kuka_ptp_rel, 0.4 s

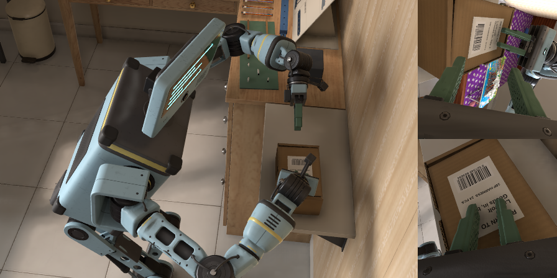R joints 112 39 -66 97 -74 62 -22, 564 -58 107, 17 77 -62, 98 -22 -1, 22. L joints 129 47 -82 94 -48 60 43, 548 101 165, 7 -83 -56, -4 -56 83, 55. Torso joints 373. Base. Camera 393 -1141 1417, -7 67 -74, 99 11 1

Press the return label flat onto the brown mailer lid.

R: PTP_REL {A1 -0.31, A2 -3.93, A3 -1.63, A4 -0.39, A5 -3.46, A6 -2.31, A7 3.05}
L: PTP_REL {A1 3.04, A2 11.84, A3 2.94, A4 10.57, A5 -5.27, A6 -0.75, A7 -2.34}
L: GRIP(110.0)
